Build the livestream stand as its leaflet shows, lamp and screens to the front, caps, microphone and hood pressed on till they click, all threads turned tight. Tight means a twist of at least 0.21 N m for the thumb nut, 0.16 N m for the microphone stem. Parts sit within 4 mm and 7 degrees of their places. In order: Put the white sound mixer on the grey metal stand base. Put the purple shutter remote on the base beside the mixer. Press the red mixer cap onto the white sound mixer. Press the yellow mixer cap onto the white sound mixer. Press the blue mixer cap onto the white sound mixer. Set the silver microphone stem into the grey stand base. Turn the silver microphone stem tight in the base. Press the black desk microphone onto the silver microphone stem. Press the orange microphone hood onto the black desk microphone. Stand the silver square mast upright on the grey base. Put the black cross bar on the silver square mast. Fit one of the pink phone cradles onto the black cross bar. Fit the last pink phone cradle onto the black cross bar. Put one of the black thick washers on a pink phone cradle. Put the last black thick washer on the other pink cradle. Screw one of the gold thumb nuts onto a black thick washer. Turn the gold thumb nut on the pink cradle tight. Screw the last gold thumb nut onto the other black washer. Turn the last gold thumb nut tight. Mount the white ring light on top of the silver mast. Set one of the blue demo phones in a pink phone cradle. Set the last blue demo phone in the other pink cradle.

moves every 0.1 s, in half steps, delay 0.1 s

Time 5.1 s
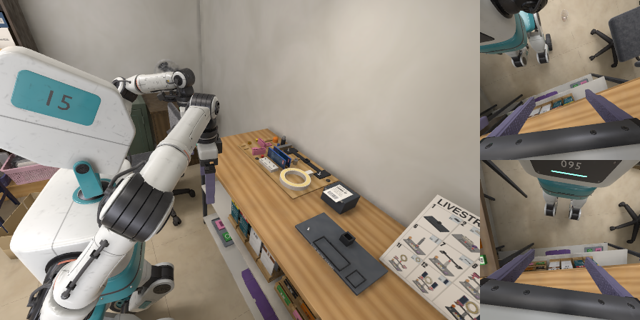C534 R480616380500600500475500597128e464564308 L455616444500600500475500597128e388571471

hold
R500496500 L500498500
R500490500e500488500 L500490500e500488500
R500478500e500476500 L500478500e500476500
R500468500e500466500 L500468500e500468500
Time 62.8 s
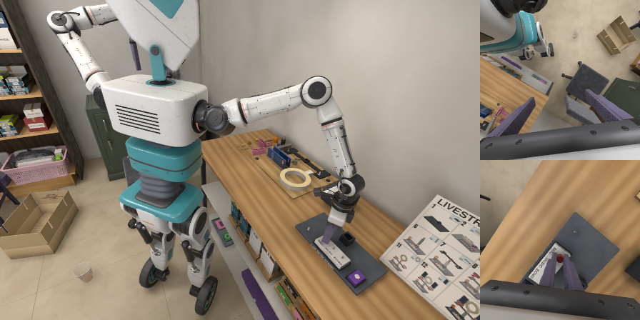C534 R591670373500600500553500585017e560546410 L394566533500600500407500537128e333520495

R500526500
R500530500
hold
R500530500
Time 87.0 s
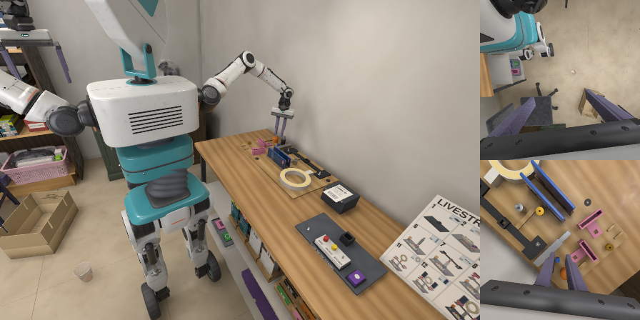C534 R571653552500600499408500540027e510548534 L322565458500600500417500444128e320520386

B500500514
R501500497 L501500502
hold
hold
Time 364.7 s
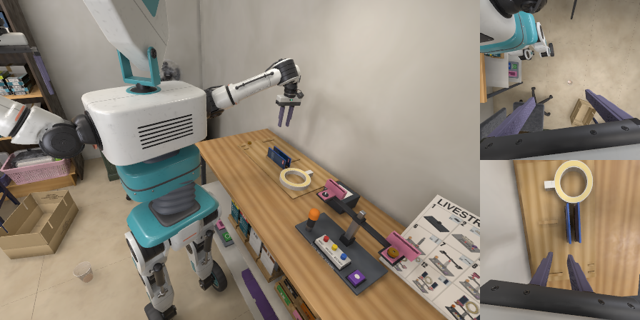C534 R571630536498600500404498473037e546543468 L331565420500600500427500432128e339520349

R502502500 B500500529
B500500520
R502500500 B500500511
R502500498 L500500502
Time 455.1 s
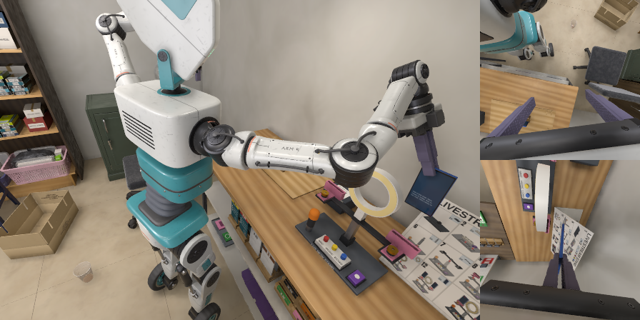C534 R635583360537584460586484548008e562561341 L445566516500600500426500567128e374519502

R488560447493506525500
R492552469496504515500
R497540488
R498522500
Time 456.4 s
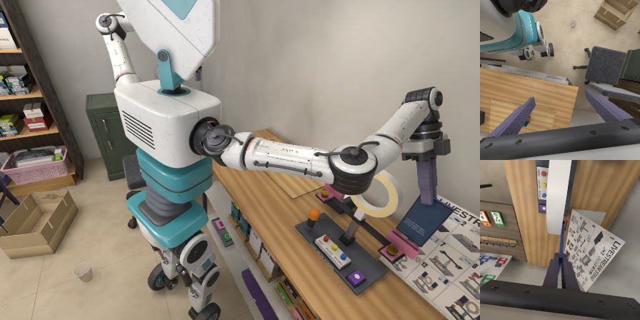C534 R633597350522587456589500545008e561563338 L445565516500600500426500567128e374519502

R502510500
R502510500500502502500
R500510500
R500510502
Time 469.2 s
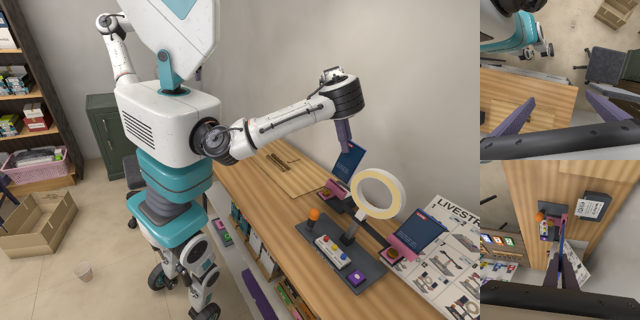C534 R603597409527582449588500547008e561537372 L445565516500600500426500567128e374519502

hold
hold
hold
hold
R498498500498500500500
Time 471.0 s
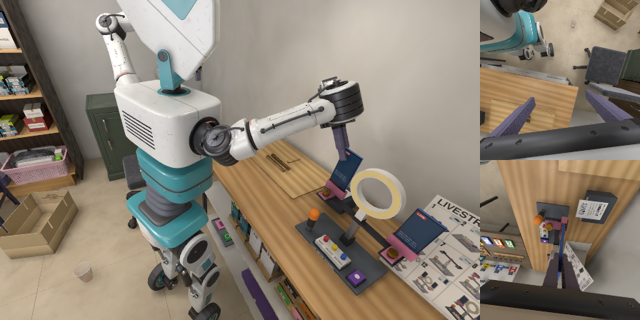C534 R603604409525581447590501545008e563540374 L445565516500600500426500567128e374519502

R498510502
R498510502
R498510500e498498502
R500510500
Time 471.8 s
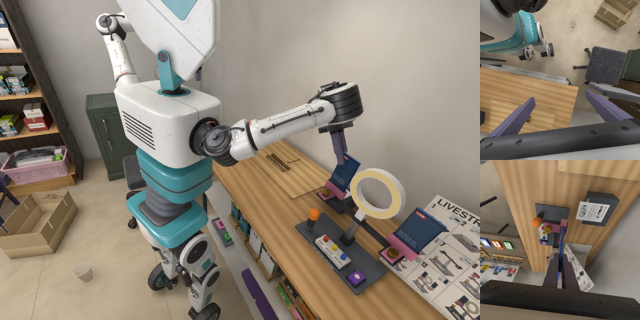C534 R603609409525581447590501545008e563541375 L445565516500600500426500567128e374520502

R498510502
R498508502
R498508504498500500500
R497508504498500498500
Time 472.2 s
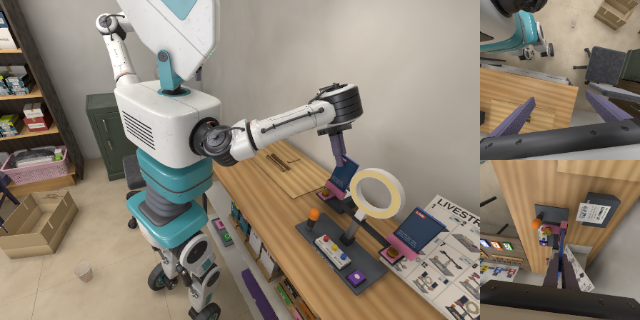C534 R603611410525581447590501545008e564542375 L445565516500600500426500567128e374520502

R497508506496500498500
R499506506496500498500
R498508504496502498500
R497508504496500497500
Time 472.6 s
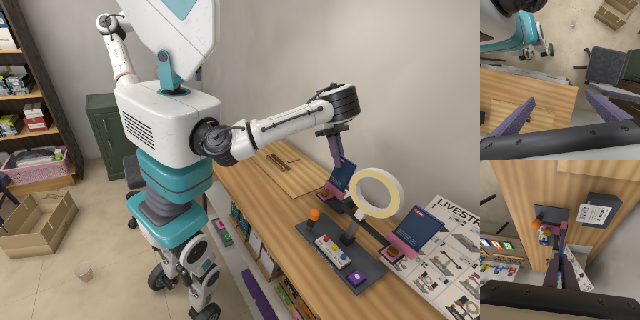C534 R602613411526579444590502544008e564543378 L445565516500600500426500567128e374520502

R497506504
R498504502
hold
R500502500500500500500
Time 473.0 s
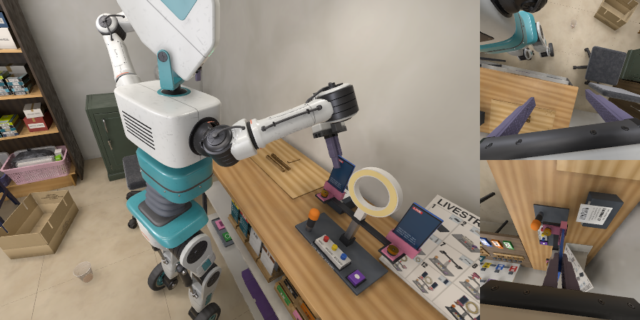C534 R602614412528577443590501544008e564543380 L445565516500600500426500567128e374520502

hold
R502502500500500500510
hold
hold
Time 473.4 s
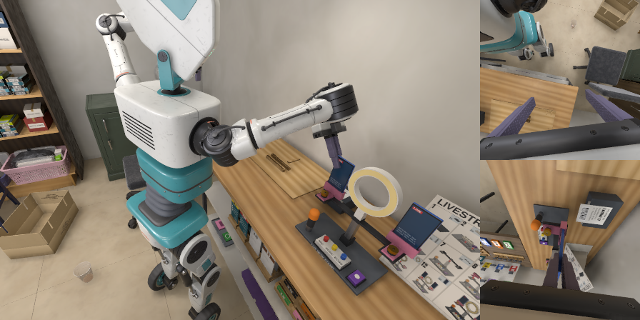C534 R602614412528577442590501544008e564543381 L444565516500600500426500567128e374520502

hold
hold
hold
R498496502
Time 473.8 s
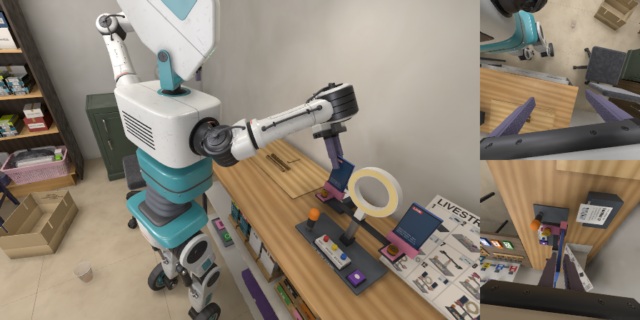C534 R602614412528577442590501544018e564543381 L445565516500600500426500567128e374520502

R493484511
R488468522
R484444534
R478428537500502500517
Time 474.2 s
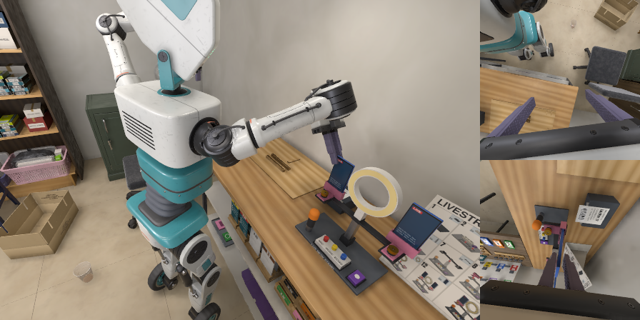C534 R600609415528577442590501544018e563542382 L445565516500600500426500567128e374520502

R465424512
R452428486498500500540e481460476
R440446467500500500540e479456462
R431466462500500500539e477460458
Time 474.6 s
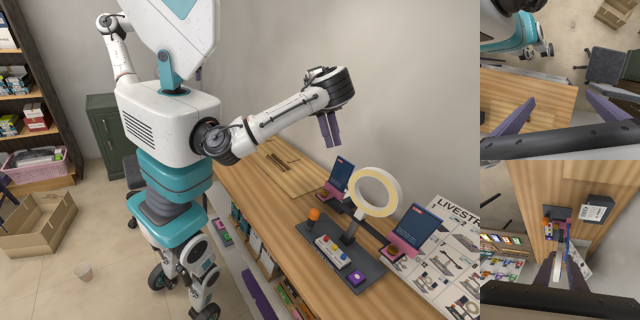C534 R591593416528577442590501544041e559534383 L445565516500600500426500567128e374519502

R444480468e480470468
R463488480e486480482
R483494490
hold
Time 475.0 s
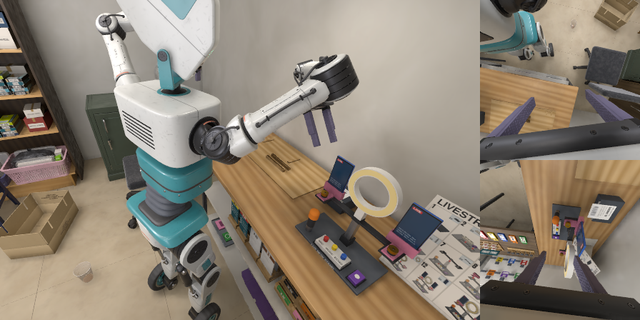C534 R580589410528577443589500545070e555527375 L445565516500600500426500567128e374519502

hold
hold
hold
hold
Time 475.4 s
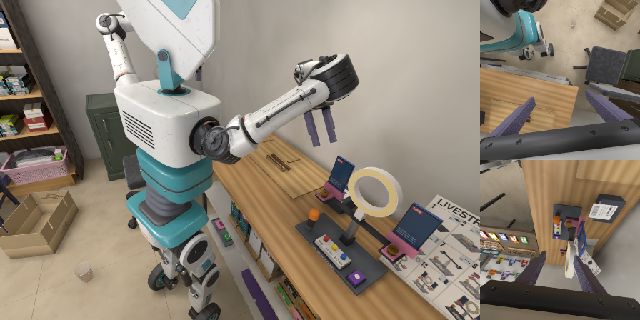C534 R580589410528577442590501544070e555527375 L445565516500600500426500567128e374519502

hold
hold
hold
hold
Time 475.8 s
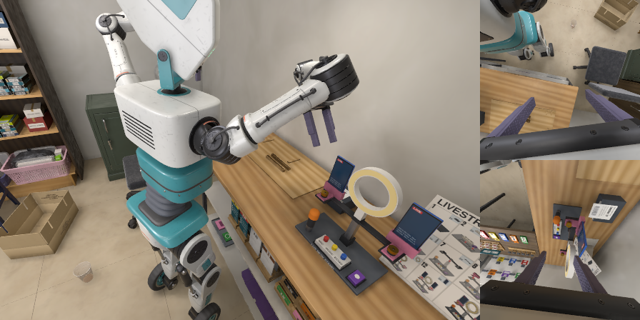C534 R580589410528577442590501544070e555527375 L445565516500600500426500567128e374519502

hold
hold
hold
hold
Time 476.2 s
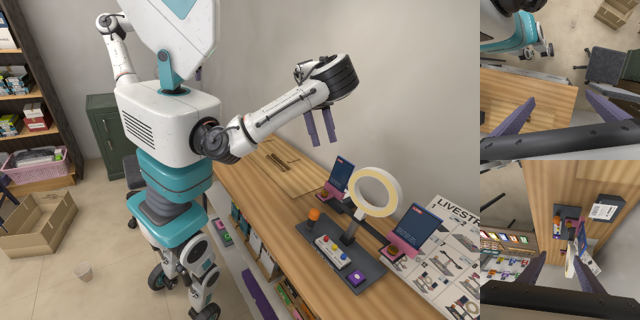C534 R580589410528577442590501544070e555527375 L445565516500600500426500567128e374519502

done
